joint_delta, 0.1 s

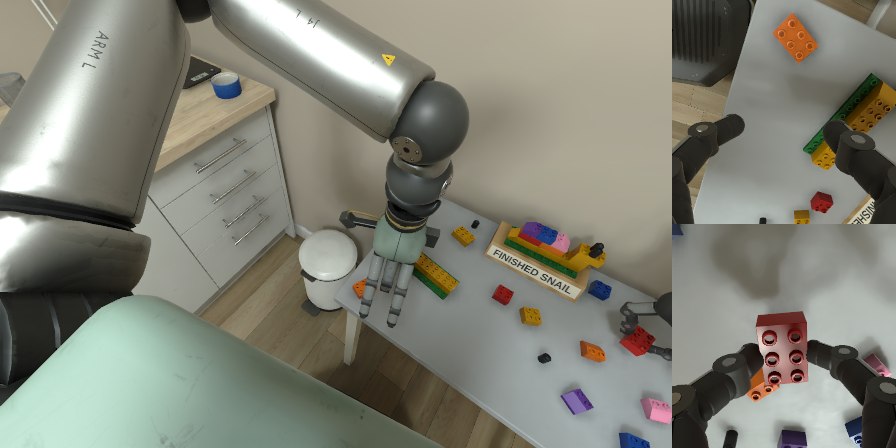R joints 107 60 -123 96 -73 5 -116, 507 -430 61, -1 -4 -100, -50 -86 4, 24, tips 0 -22 144, 23 95 136, 0 20 146, -23 94 136. L joints 117 19 -110 124 -67 14 20, 399 47 156, 1 0 -100, 99 10 1, 54, tips 0 37 145, 23 -103 129, 0 -35 147, -23 -103 129. Torso joints 687. Base. Camera 122 28 625, 55 26 -79, 42 -91 0

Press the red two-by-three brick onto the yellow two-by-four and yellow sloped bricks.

R501446511536497510680485t500530485i500494504m500454471r500493505 L522556517575486516590501t500500500i500501500m500499500r500499500 B500500500
